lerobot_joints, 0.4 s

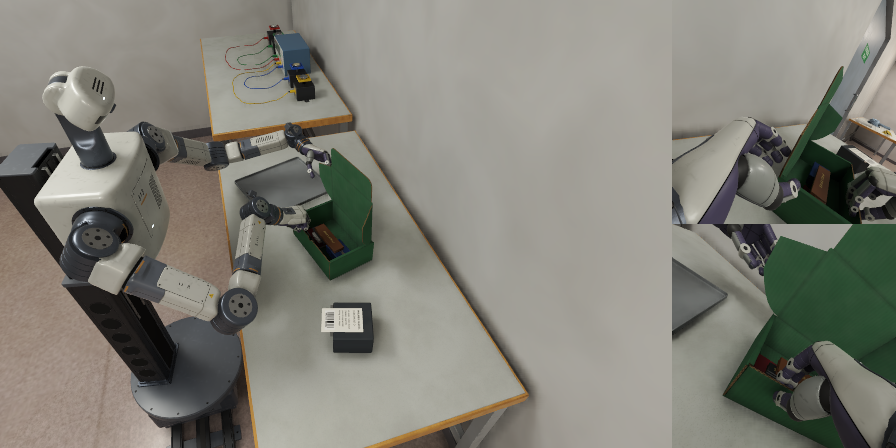R joints 54 12 -77 104 13 -74 63, 521 117 879, 20 14 -97, 89 38 24, 0, tips 15 41 124, 22 53 125, 6 53 126, -9 40 60, -21 39 54. L joints 29 43 -9 70 118 -69 -15, 602 304 968, -8 -91 -41, -94 21 -27, 30, tips 15 -24 124, 21 -70 125, 4 -69 125, -13 -70 122, -28 -72 109. Torso joints 683. Base. Camera 538 -845 1807, 8 72 -69, 99 -11 0
{"right_j1.pos": 53.8, "right_j2.pos": 11.8, "right_j3.pos": -76.7, "right_j4.pos": 103.7, "right_j5.pos": 12.7, "right_j6.pos": -74.2, "right_j7.pos": 63.2, "right_grip.pos": 0, "right_thumb_x.pos": 14.7, "right_thumb_y.pos": 40.7, "right_thumb_z.pos": 123.8, "right_index_x.pos": 22.3, "right_index_y.pos": 52.6, "right_index_z.pos": 124.5, "right_middle_x.pos": 6.0, "right_middle_y.pos": 52.9, "right_middle_z.pos": 125.6, "right_ring_x.pos": -9.5, "right_ring_y.pos": 40.0, "right_ring_z.pos": 60.4, "right_little_x.pos": -20.6, "right_little_y.pos": 39.1, "right_little_z.pos": 54.5, "left_j1.pos": 29.3, "left_j2.pos": 42.7, "left_j3.pos": -8.5, "left_j4.pos": 70.2, "left_j5.pos": 117.8, "left_j6.pos": -69.1, "left_j7.pos": -14.6, "left_grip.pos": 31, "left_thumb_x.pos": 15.2, "left_thumb_y.pos": -24.3, "left_thumb_z.pos": 124.3, "left_index_x.pos": 21.3, "left_index_y.pos": -69.6, "left_index_z.pos": 125.2, "left_middle_x.pos": 4.0, "left_middle_y.pos": -69.1, "left_middle_z.pos": 125.4, "left_ring_x.pos": -12.7, "left_ring_y.pos": -69.6, "left_ring_z.pos": 121.7, "left_little_x.pos": -27.6, "left_little_y.pos": -71.7, "left_little_z.pos": 109.3, "t1.pos": 683.0, "forward.pos": 0.0, "left.pos": 0.0, "turn_left.pos": 0.0}

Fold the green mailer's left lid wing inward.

{"right_j1.pos": 53.8, "right_j2.pos": 11.8, "right_j3.pos": -76.7, "right_j4.pos": 103.7, "right_j5.pos": 12.6, "right_j6.pos": -74.2, "right_j7.pos": 63.2, "right_grip.pos": 0, "right_thumb_x.pos": 19.4, "right_thumb_y.pos": 72.3, "right_thumb_z.pos": 107.4, "right_index_x.pos": 20.5, "right_index_y.pos": 38.6, "right_index_z.pos": 117.7, "right_middle_x.pos": 4.3, "right_middle_y.pos": 36.3, "right_middle_z.pos": 115.7, "right_ring_x.pos": -9.5, "right_ring_y.pos": 40.1, "right_ring_z.pos": 58.2, "right_little_x.pos": -20.9, "right_little_y.pos": 40.1, "right_little_z.pos": 51.8, "left_j1.pos": 12.7, "left_j2.pos": 45.4, "left_j3.pos": -3.7, "left_j4.pos": 92.9, "left_j5.pos": 113.2, "left_j6.pos": -48.9, "left_j7.pos": -2.1, "left_grip.pos": 31, "left_thumb_x.pos": 15.4, "left_thumb_y.pos": -23.9, "left_thumb_z.pos": 124.3, "left_index_x.pos": 20.7, "left_index_y.pos": -68.7, "left_index_z.pos": 125.2, "left_middle_x.pos": 4.0, "left_middle_y.pos": -68.9, "left_middle_z.pos": 125.3, "left_ring_x.pos": -12.6, "left_ring_y.pos": -69.8, "left_ring_z.pos": 121.7, "left_little_x.pos": -27.6, "left_little_y.pos": -72.1, "left_little_z.pos": 109.3, "t1.pos": 683.0, "forward.pos": 0.0, "left.pos": 0.1, "turn_left.pos": 0.0}
